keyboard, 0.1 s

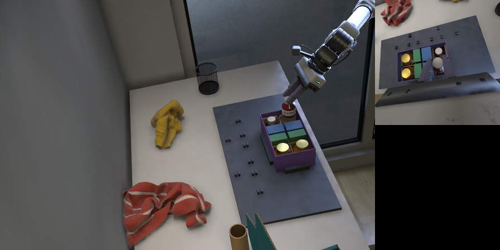R 169 937 1147, -68 73 -10, -13 2 99, 25. Base. Camera 1094, -11 65 75, 99 16 0

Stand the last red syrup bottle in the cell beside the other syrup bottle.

> f6 x4
